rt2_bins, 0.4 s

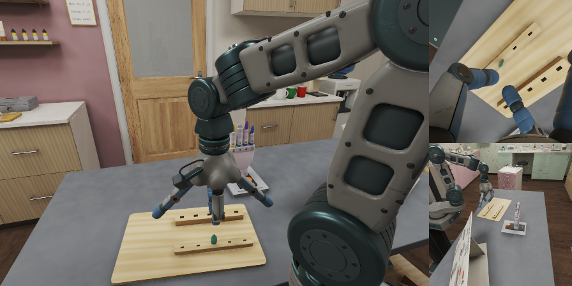R 414 190 974, 0 0 -100, 99 -13 0, 13, tips 0 -16 157, 124 0 138, 0 16 157, -124 0 138. Base. Camera 34 297 1322, 88 -25 -41, -27 -96 0

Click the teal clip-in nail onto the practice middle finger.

0 128 128 113 128 128 128 234 128 128 128 128 128 128 128 128 128 128 128 128 128 128 128
